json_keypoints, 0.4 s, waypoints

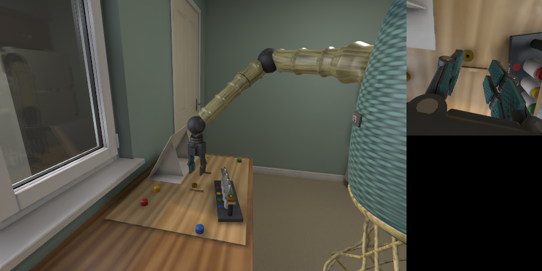R 736 -294 110, -2 -1 -100, -100 -2 2, 45. Base. Camera 332 539 563, 39 -88 -28, -91 -41 1
{"arm": {"points": [737.6, -292.7, 229.7, 768.2, -293.6, 109.2, 703.0, -294.7, 110.2]}, "base": [0.0, 0.0, 0.000]}

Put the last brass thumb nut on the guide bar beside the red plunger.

{"arm": {"points": [750.1, -303.1, 171.5, 782.1, -302.3, 51.4, 717.0, -306.6, 51.7]}}
